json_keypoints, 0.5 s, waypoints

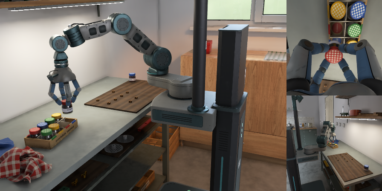R 509 327 144, -1 0 -100, 82 -57 -1, 38, tips 0 -30 156, 28 0 156, 0 28 156, -29 0 156. Base. Camera -393 1319 592, 43 -84 -32, -90 -44 -3
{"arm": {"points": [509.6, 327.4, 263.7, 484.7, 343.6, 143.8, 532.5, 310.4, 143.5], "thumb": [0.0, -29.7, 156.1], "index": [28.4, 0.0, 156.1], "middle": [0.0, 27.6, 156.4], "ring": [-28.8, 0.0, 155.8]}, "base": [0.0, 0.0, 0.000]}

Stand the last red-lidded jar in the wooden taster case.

{"arm": {"points": [513.0, 377.1, 256.5, 494.7, 389.8, 136.6, 530.7, 364.8, 136.5], "thumb": [0.0, -16.7, 151.1], "index": [8.3, 0.0, 147.1], "middle": [0.0, 6.0, 146.2], "ring": [-8.7, 0.0, 146.9]}}
